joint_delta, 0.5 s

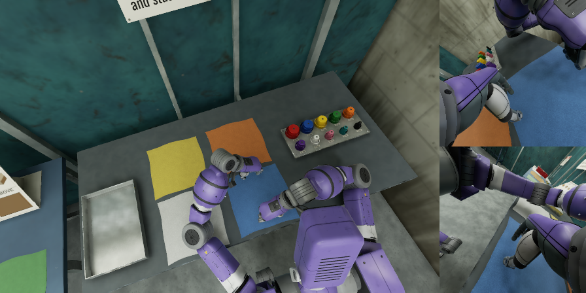R joints 141 26 -59 119 107 -80 9, 395 51 32, 0 0 -100, 0 100 0, 28, tips 15 17 124, 15 77 126, 6 44 74, -10 40 66. L joints 141 30 -59 80 111 -94 -31, 576 57 55, 0 0 -100, 0 100 0, 28, tips 15 -17 124, 15 -76 125, 6 -43 74, -10 -40 66. Torso joints 109. Base. Camera 258 221 989, 46 -8 -88, -30 -95 -8

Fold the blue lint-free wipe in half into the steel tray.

R489502494510488507501501t500500500i500500500m500500500r500501499 L459510496541478533505499t500500500i500500500m500500501r500501499 B500500500
